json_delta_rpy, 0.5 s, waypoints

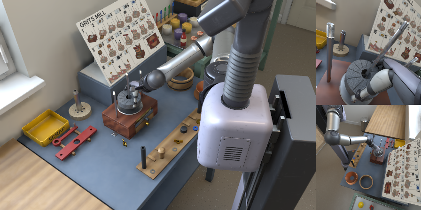R 406 -397 886, 34 17 -93, 51 -86 3, 81, tips 12 -6 104, 18 95 101, 3 95 102, -11 89 102. Base. Camera 171 583 1795, 9 -72 -69, -99 -11 -1

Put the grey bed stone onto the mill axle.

{"arm": {"position": {"x": -0.9, "y": 1.8, "z": -15.6}, "rotation": {"roll": 0.0, "pitch": -0.1, "yaw": 0.0}, "grip": 0.92, "thumb": {"thumb_x": 0.9, "thumb_y": 30.8, "thumb_z": 2.0}, "index": {"index_x": -0.9, "index_y": -18.6, "index_z": 4.9}, "middle": {"middle_x": 0.5, "middle_y": -13.2, "middle_z": 1.9}, "ring": {"ring_x": 1.1, "ring_y": -4.6, "ring_z": 1.0}}, "base": {"forward": 0.1, "left": 0.1, "turn_left": 0.0}}
